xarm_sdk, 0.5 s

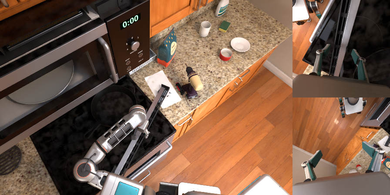R 453 -289 530, 0 0 -100, 0 100 0, 144. L 438 452 76, -1 1 -100, 33 94 0, 84. Camera 58 347 1276, 46 7 -89, 13 -99 -1
right.set_servo_cartesian([453.2, -288.6, 529.6, -180.0, 0.0, 180.0])
right.set_gripper_position(849)
left.set_servo_cartesian([438.1, 451.8, 76.0, 179.8, -0.4, 160.8])
left.set_gripper_position(493)

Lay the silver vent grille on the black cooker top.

right.set_servo_cartesian([452.8, -288.6, 529.8, -180.0, 0.0, 180.0])
right.set_gripper_position(850)
left.set_servo_cartesian([441.2, 451.3, 25.8, 180.2, 0.0, 160.3])
